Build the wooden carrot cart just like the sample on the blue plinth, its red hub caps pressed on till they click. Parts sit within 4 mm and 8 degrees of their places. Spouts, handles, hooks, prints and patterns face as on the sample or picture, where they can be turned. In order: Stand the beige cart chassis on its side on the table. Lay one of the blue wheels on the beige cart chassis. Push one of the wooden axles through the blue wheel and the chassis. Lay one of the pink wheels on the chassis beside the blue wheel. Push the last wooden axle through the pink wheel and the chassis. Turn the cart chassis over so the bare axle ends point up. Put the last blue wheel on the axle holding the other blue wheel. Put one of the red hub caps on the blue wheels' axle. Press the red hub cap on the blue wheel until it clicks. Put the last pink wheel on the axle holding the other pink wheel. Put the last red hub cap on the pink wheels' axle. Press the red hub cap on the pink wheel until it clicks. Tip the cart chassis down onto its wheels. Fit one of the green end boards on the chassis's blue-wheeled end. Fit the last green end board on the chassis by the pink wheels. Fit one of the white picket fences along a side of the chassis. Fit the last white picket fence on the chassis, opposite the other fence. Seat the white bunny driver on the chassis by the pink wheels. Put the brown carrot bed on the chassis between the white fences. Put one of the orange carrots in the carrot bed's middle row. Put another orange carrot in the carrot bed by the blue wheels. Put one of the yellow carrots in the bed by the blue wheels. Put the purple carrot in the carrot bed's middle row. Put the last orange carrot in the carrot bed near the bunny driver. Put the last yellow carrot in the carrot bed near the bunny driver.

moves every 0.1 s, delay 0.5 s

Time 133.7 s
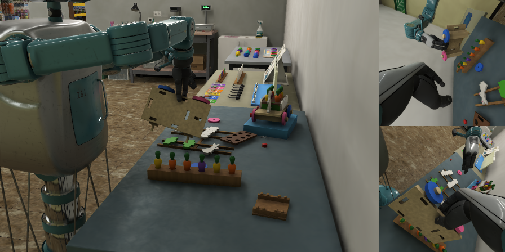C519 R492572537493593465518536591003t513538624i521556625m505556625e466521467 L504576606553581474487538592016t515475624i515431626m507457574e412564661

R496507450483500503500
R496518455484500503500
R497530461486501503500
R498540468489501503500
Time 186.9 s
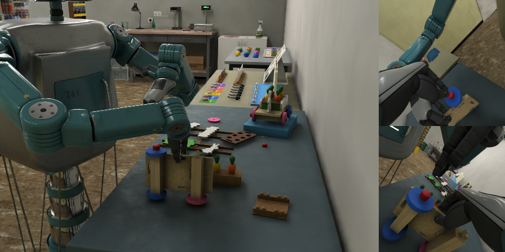C519 R493605496501598520521480596005t517540622i523561625m506559624e423562441 L475583500497600492530509595000t514460624i517449626m506456569e496577584

R505500497500497500500 B495515482
R504500497500496500500 Lt501497498i501503499 B495514483
R504501497500496500500 B495514483
R503501498500497500500 B495513484
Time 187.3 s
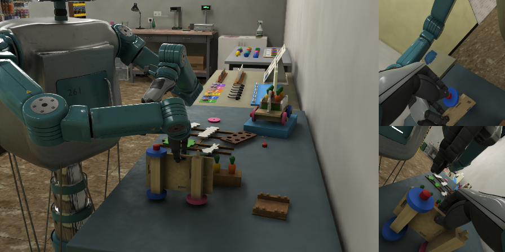C519 R493605496501598520520480596005t517540622i523561625m506559624e422561449 L473583503497600492536509593000t514460624i517449626m506456569e499577586

R503500498500497500500 Lt500497499 B495512485
R503500498500497500500 Li500502499 B495511487
R503500497500498500500 B496510488
R503500498500498500500 B497509489
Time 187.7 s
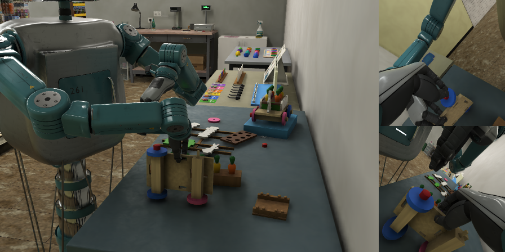C519 R493605496501598520520480596005t518540622i523561625m506559624e421560455 L473583505496600492540509591000t515460624i518449626m506456569e501577586

R502500498500498500500 B497507491
R501500499 B498505493
R501500499500499500500 B498504495
R501501499
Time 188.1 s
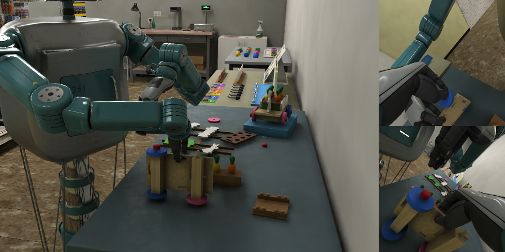C519 R493605496501598520521480596005t518540622i523561625m506559624e421558463 L471583507496600492544509589000t514460623i518449625m506456569e505577587

B500501499
hold
Li500503499
hold
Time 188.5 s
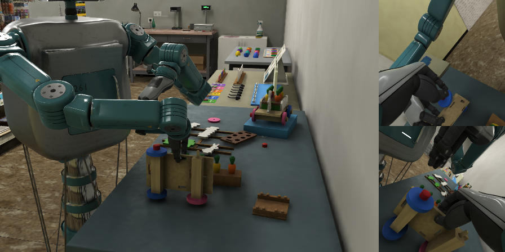C519 R493605496501598520521480596005t518540622i523561625m506559624e421557467 L471583508496600492546509588000t514460623i518448625m506456569e506577587

Rt500507497i500496499
hold
hold
R500500500 L504503511501503500500t500501500i500499500
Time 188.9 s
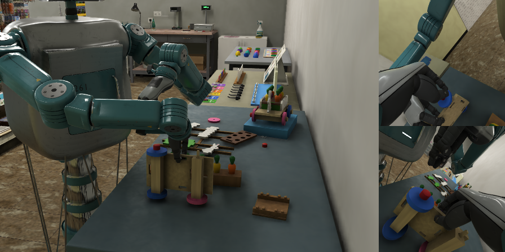C519 R493605496501598520521480596005t518540622i523561625m506559624e422557467 L471583508496600492547509588000t514460623i518448625m506456569e506577587

L509506524502507500500t500517502i498483503m500500502
L514509537502511500500t500533501i498467502m500500505
L516511545503514500500t500535500i498468500m500500505
L517512549503515500500i499476498m500500502
L518512550503515500500t501510499m500500501
L518512550504515500500i500495499m500500501
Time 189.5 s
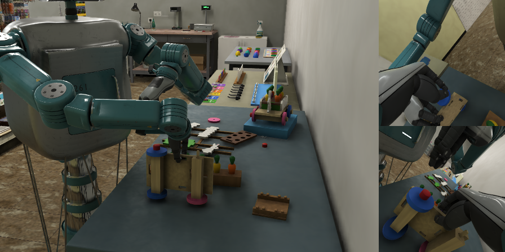C519 R493605496501598520521480596005t517540622i524561626m506559624e421557467 L472584511496600494549508587000t514461624i518447626m506456569e507577589

L518512550504515500500i500499499
L518512550504516499500i500501499
L518513550504516499500
L517513550504515500500t500499500i500501500
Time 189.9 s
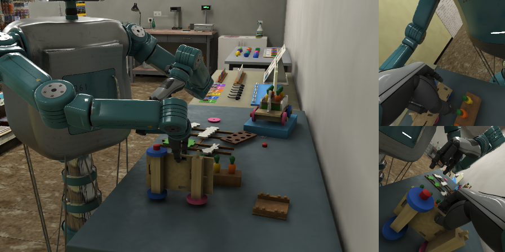C519 R493605496501598520521480596005t517540622i524561626m506559624e421557467 L479588530495600498565505576048t514497624i515410627m506456573e509576606

L517513550504515500500
L518512550504515500500
L518512550504515500500
L518512550504515499500
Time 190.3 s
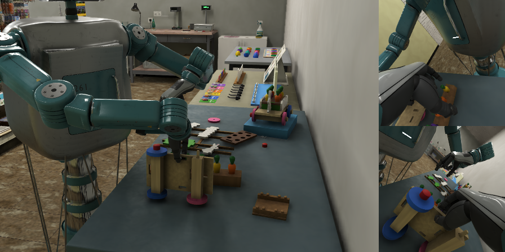C519 R493605496501598520521480596005t517540622i524561626m506559624e421557467 L486594551496600503580501560050t515498624i515409625m506456574e509571625

L517512550504515499500
L517512550504515500500
L517513550503515500500
L518512549503516499500
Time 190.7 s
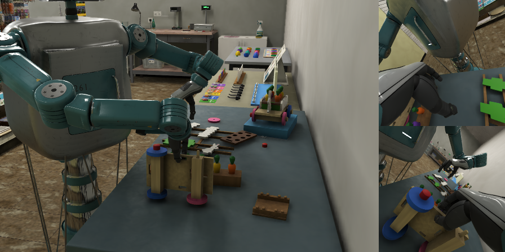C519 R493605496501598520521480596005t517540622i524561626m506559624e421557467 L493599573497600509591499541049t515497624i515409626m506456574e506562642

L518512549504516499500
L517512550504515500500
L517512550503515500500
L517512550503515499500
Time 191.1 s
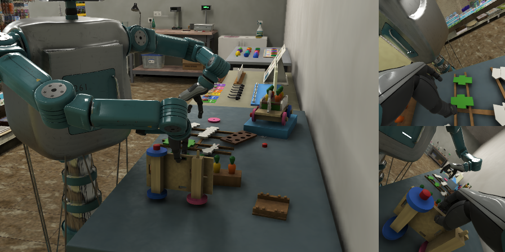C519 R493605496501598520521480596005t517540622i524561626m506559624e421557467 L500604594500599514598498520049t515497624i515409626m506456574e503548653

L517512550504515499500
L517512550504516499500
L517512550503516500500
L517512550503515500500
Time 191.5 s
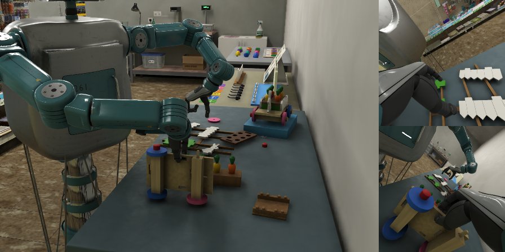C519 R493605496501598520521480596005t517540622i524561626m506559624e421557467 L508610618504598519600497495049t515497624i515410626m506456574e501527657

L517512550504515499500
L517512549504515499500
L517512549503515500500
Ri499495498 L517512550503515500500
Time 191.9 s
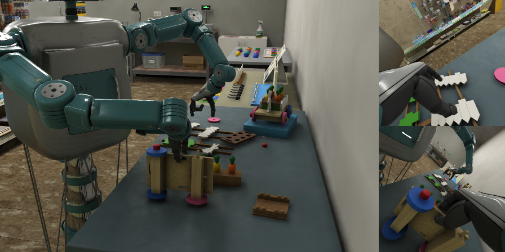C519 R493605496501598520521480596005t517540622i524561626m506559624e421557467 L516615640509597521596497473049t515497624i515410626m506456574e501520656

L516511548504515499500
L512508536503511499500
L507505521502506499500
L503503509501503499500
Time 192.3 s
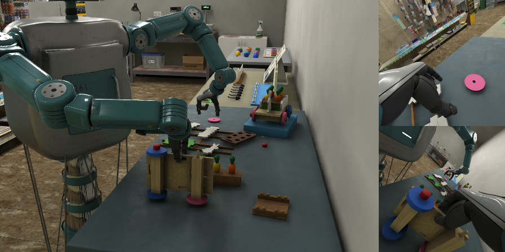C519 R493605496501598520521480596005t517540622i524561626m506559624e421557467 L522620658514596523589498455049t515497624i515410626m506456574e500518656

hold
L500501499500500500500
L500500499
hold
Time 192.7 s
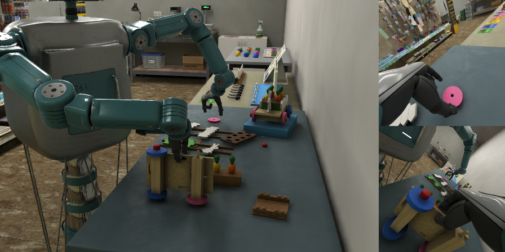C519 R493605496501598520521480596005t517540622i524561625m506559624e421557467 L528623676518595524580500440049t515497624i515410626m506456574e500520656

hold
hold
L501507498
L501514497
L501519498
